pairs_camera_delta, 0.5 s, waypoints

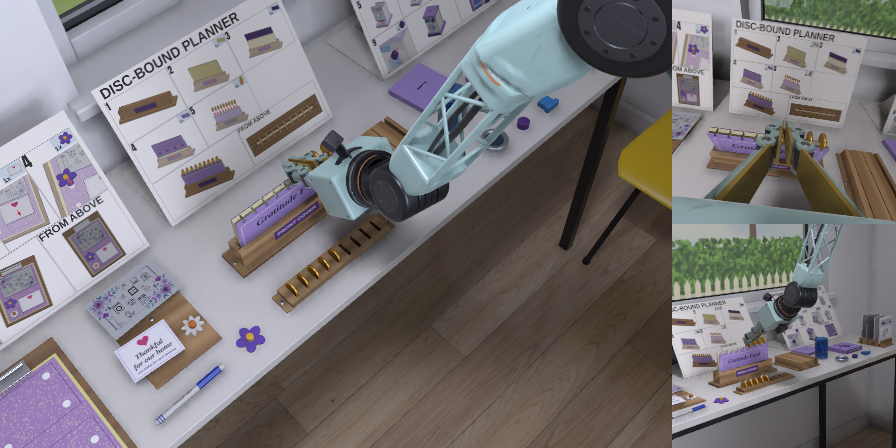R -71 -101 1367, -52 -13 84, 74 -57 36, 4. Camera 1186, -6 -59 -80

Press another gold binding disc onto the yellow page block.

position x=+0 y=+1 z=+1 rotation rx=-0.2 ry=+0.6 rz=-0.3 grip=+15
